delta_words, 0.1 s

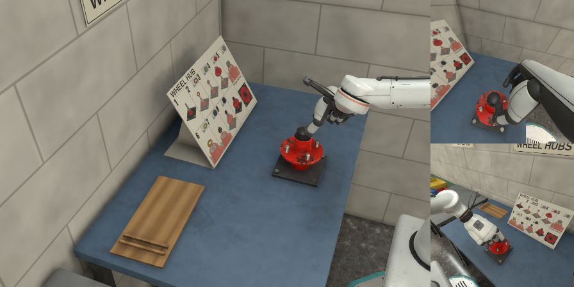R 265 829 1082, -38 91 20, 45 0 89, 33, tips 23 29 159, 23 103 160, 9 63 96, -14 59 84, -31 58 76. Base. Camera 1015, -2 64 77, 100 3 0

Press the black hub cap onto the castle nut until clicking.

R right 15 up 36 near 8 tipaway 0 open 1t500500499i500501500m500500507r500500506l501498504 B500500500
